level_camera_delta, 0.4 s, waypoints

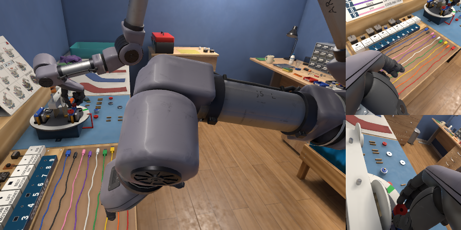R -433 425 886, -8 100 2, 58 3 81, 17, tips 14 30 124, 22 61 124, 5 62 124, -12 41 59, -27 38 54. L -31 300 288, 38 81 45, 93 -32 -19, 96, tips 15 12 123, 26 -105 124, 5 -106 125, -16 -106 122, -40 -102 103. Base. Camera 568, 2 46 89, 100 -5 0

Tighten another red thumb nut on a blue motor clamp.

R501500501497527498503t501499499i500502500m500502500r500500502l500500501 L500500500500500500500 B500500500
